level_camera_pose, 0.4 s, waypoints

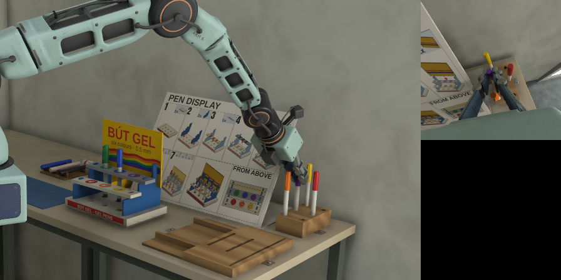R 236 459 1620, 45 68 58, 78 1 -62, 12. Base. Camera 567, 1 23 97, 100 -5 0
R559615655545568558578501438012 B500500500

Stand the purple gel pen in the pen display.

R553577653545568558578501438000
